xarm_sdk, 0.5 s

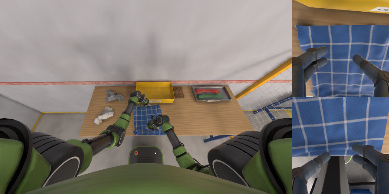R 323 -58 77, 0 -3 -100, 9 -100 3, 41, tips 0 -28 144, 12 30 146, -12 31 146. L 532 17 81, 0 3 -100, -1 -100 -3, 47, tips 0 32 146, 12 -32 147, -12 -32 147. Base. Head 0 58. Camera 102 -1 978, 53 0 -85, 0 -100 0
right.set_servo_cartesian([322.5, -57.9, 77.0, 178.1, 0.2, 4.9])
right.set_gripper_position(276)
right.move_thumb(0.0, -27.8, 144.4)
right.move_index(11.5, 29.9, 145.9)
right.move_middle(-11.5, 30.5, 146.0)
left.set_servo_cartesian([532.3, 17.3, 81.0, -178.2, 0.1, -0.3])
left.set_gripper_position(318)
left.move_thumb(0.0, 32.3, 145.8)
left.move_index(11.5, -31.9, 146.8)
left.move_middle(-11.5, -32.3, 146.7)
base.move(0.0, 0.0, 0.0)
head.move(0.0, 58.1)

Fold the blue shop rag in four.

right.set_servo_cartesian([324.3, -31.6, 76.7, 178.4, 0.2, 4.9])
right.set_gripper_position(298)
right.move_thumb(0.0, -31.3, 145.9)
right.move_index(11.5, 29.8, 147.0)
right.move_middle(-11.5, 30.4, 147.0)
left.set_servo_cartesian([560.1, -5.5, 76.7, -178.6, -0.2, 0.0])
left.set_gripper_position(294)
left.move_thumb(0.0, 30.9, 144.7)
left.move_index(11.5, -29.5, 146.4)
left.move_middle(-11.5, -30.3, 146.6)
base.move(0.0, -0.1, 0.0)
